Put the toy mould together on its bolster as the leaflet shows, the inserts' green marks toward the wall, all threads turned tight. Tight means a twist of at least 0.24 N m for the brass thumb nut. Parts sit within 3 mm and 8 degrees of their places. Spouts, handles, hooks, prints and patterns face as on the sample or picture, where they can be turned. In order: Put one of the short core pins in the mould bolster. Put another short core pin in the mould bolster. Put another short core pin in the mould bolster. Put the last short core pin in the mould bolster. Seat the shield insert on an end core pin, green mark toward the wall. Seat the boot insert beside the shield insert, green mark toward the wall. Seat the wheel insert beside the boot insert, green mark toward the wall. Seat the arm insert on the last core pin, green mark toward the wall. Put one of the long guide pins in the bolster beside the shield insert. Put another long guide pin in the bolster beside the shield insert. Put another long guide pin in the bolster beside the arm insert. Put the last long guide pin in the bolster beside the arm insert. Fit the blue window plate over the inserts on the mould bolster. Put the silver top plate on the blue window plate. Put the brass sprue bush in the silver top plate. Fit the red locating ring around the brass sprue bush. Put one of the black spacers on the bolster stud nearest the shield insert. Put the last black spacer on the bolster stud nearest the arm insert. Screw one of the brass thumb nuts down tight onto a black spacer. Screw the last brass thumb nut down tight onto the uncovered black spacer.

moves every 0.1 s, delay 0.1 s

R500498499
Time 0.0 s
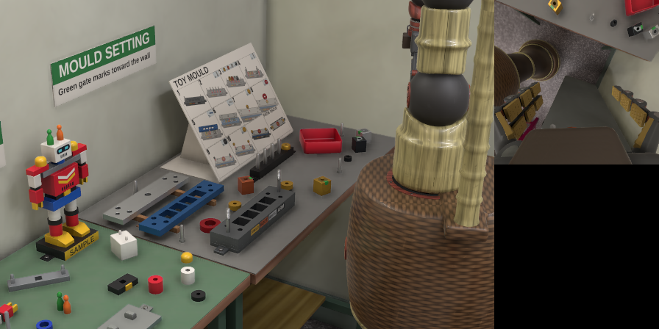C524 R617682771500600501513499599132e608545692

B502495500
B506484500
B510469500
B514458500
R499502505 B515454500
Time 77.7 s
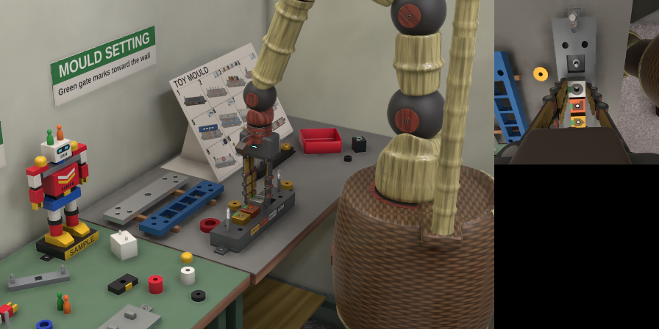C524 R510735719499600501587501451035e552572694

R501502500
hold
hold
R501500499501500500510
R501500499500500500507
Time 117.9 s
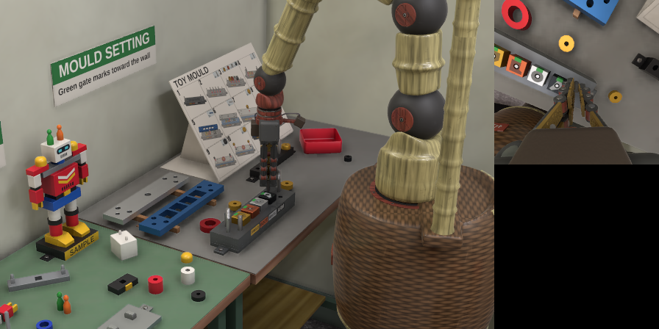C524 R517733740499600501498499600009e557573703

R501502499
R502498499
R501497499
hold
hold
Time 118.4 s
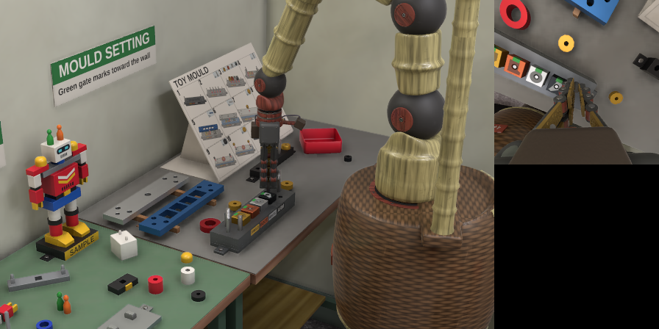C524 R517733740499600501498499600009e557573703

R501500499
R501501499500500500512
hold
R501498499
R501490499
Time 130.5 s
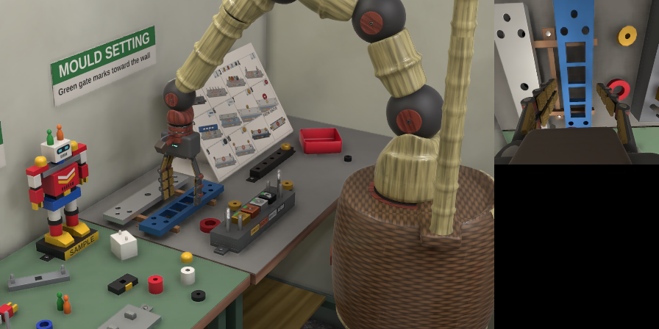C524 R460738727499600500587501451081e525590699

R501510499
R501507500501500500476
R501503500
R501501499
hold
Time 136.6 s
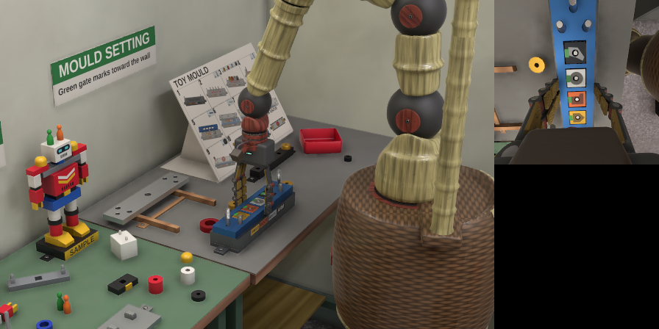C524 R507737714499600501587501451066e550574692

hold
R501498500
hold
R501500500500500500510
R501500500500500500509
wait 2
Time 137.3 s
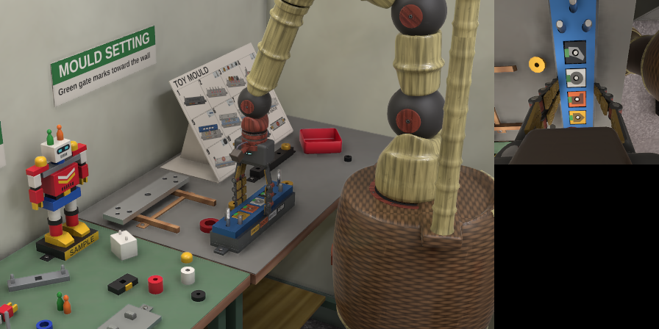C524 R507737714500600501587501451066e550574692

hold
hold
hold
hold
R501494499
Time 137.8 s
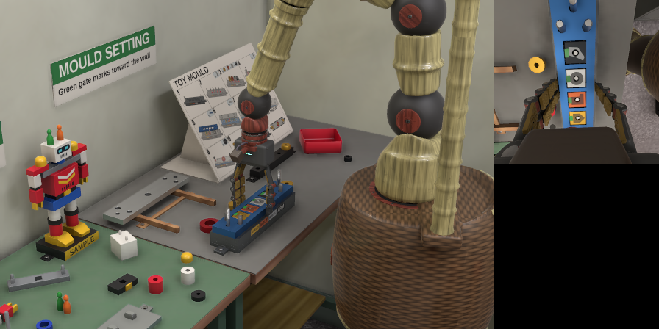C524 R507738714500600501587501451075e549575692

R501486499
R497479501
R491476504
R479480508500500500506
R464485514
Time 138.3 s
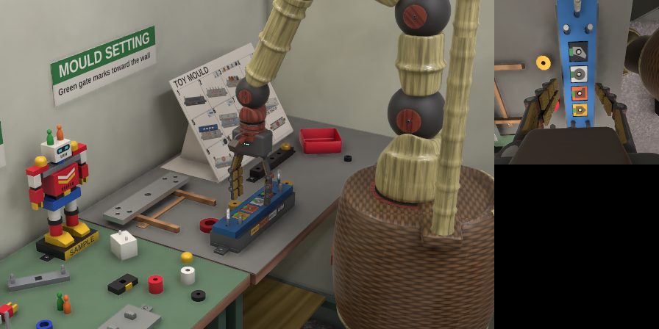C524 R505730715499600501587501451075e553571690

R453493518
R447498521
R447501521
R448501521
R448500520
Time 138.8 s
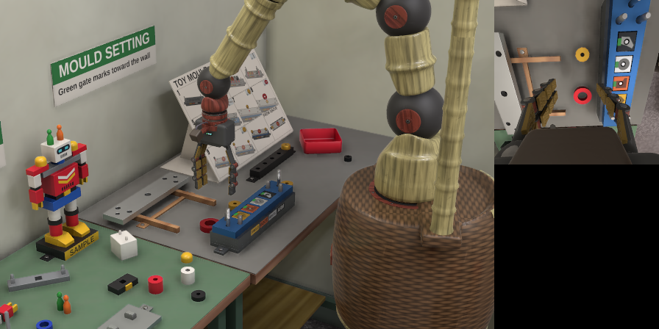C524 R477728725500600501587500451081e539578696

R448500520500500501500
R447501520
R447503521
R448504520
R451506519
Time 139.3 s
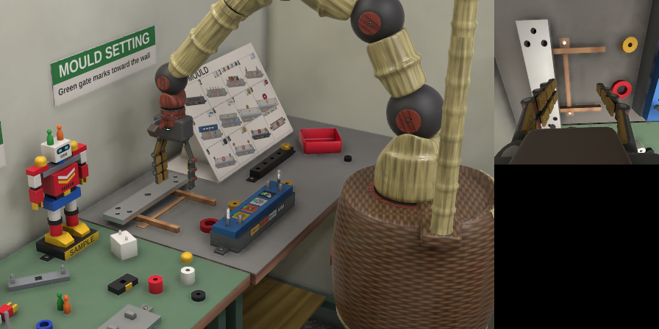C524 R450730735501600500587500451081e523592702

R458509516
R467513512
R479514508
R490513503
R497508501
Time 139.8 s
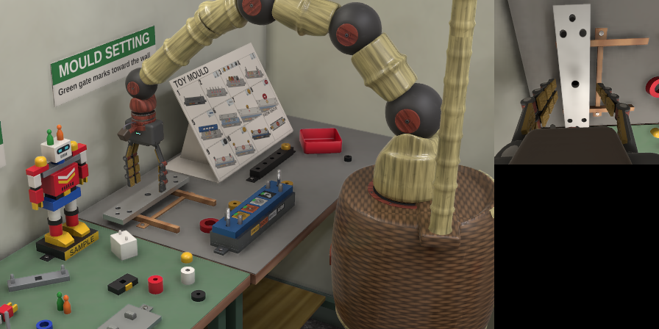C524 R435737741500600500587500451081e513605706

hold
hold
hold
hold
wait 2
R502498498
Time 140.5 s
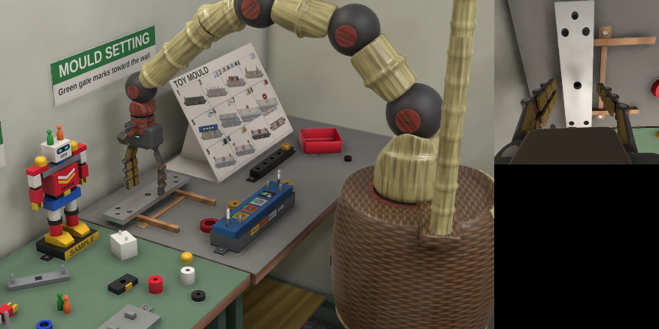C524 R435738741500600501587501451081e513606706

hold
hold
hold
R501502499
R501508499
R501511499
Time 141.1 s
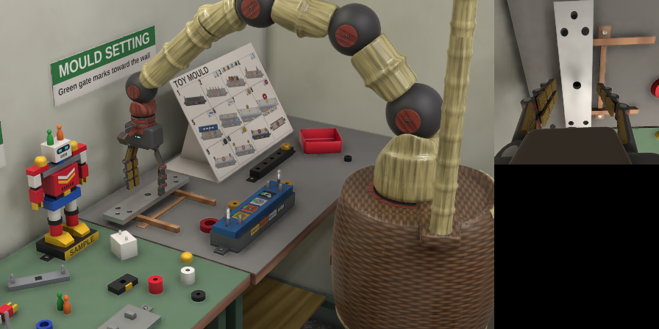C524 R435738741500600501587501451081e513606706

R501511499500500500476
R501507499
hold
hold
R502498499
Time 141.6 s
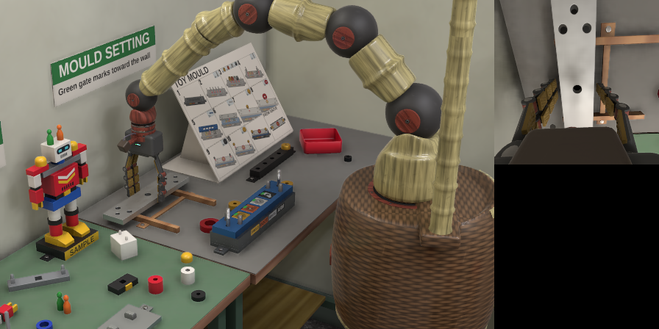C524 R435743741500600501587500451077e512609706

hold
hold
R503492498
R508484496
R519476492
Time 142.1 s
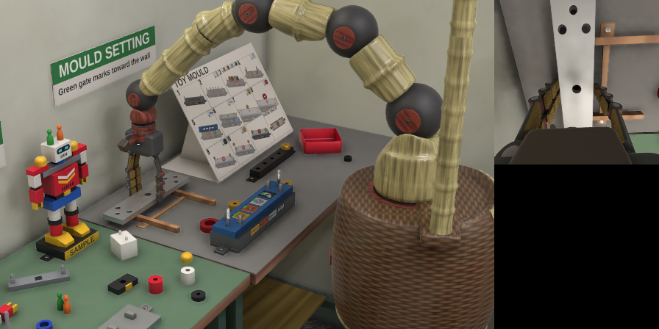C524 R435743741500600500587500451066e512608706

R531471488
R543470483
R547471481
R549474481
R549476481
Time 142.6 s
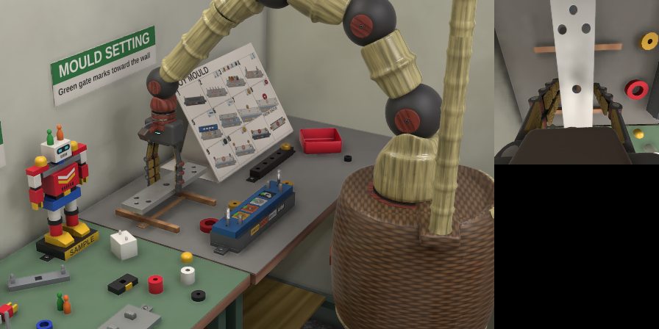C524 R454731734499600501587502451066e527588700

R548476481
R548476481
R550476481
R550476481
R550477480
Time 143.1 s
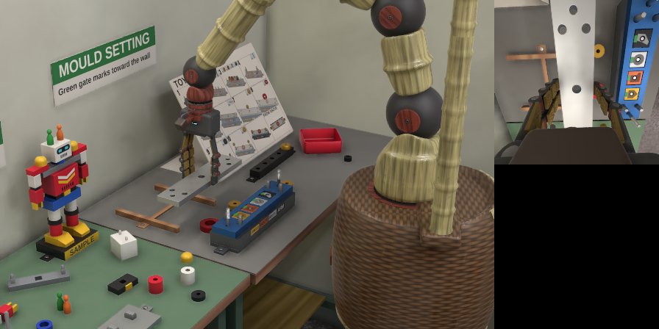C524 R475722726499600501587502451066e541575694

R550479480
R549484481
R546490482
R538499485
R527506489
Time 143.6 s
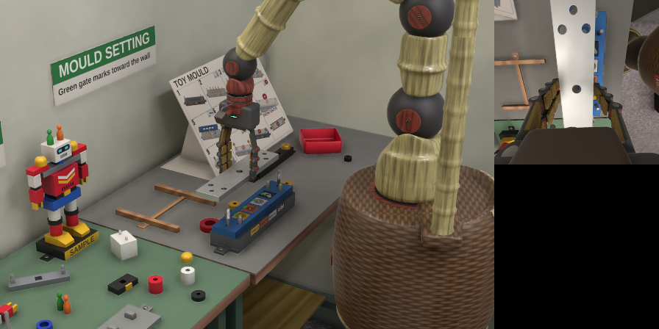C524 R502714716499600501587502451066e563563685

R516510494
R507509498
R502504500
hold
hold
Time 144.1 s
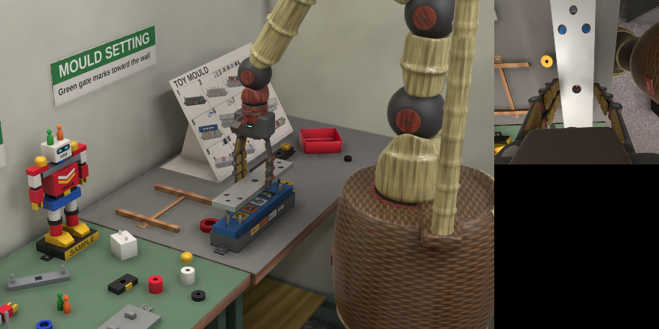C524 R507719714500600500587500451066e562565686

hold
hold
R501499500
R501502500
R502503499
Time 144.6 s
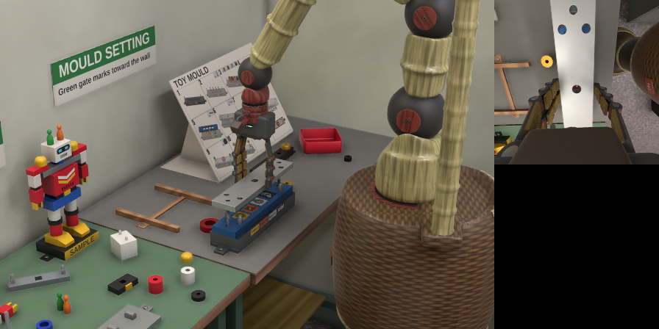C524 R507719714500600501587501451066e562565686

R502503499
R502505499
R501508500
R501509500
R501508500
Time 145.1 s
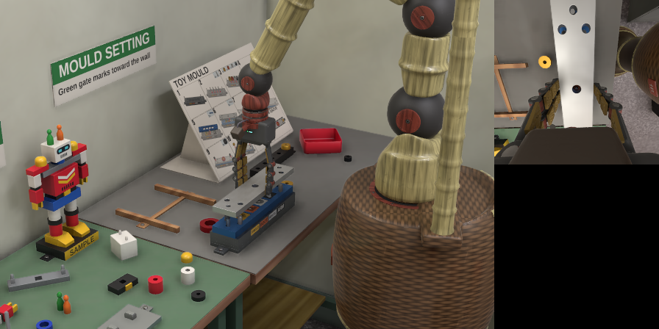C524 R508723714500600501587501451066e559567687

R501506499
R501504499
R501503499
R501503500
R501505500
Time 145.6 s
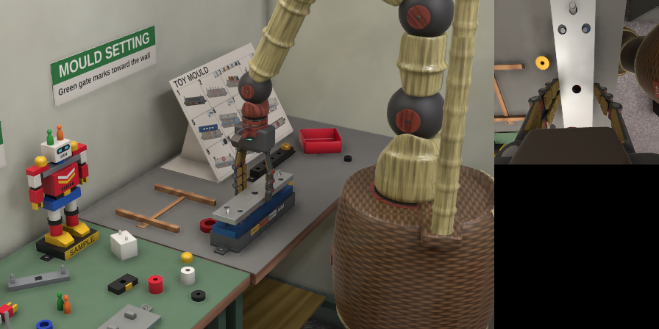C524 R508728714500600501587501451066e556569689

R501507500
R501507500
R501504499
R501500499
R501498499
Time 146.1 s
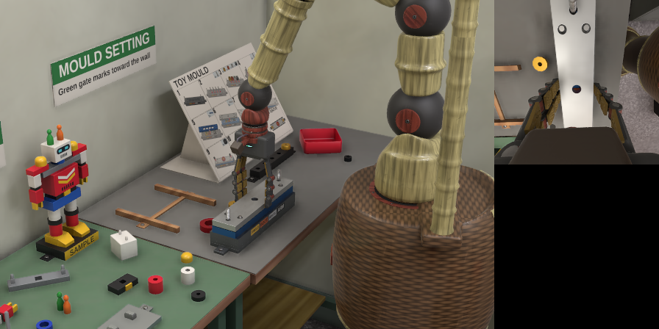C524 R507733714500600500587500451066e553572690

hold
hold
R501499500500500500510
R501499500500500500509
hold
hold
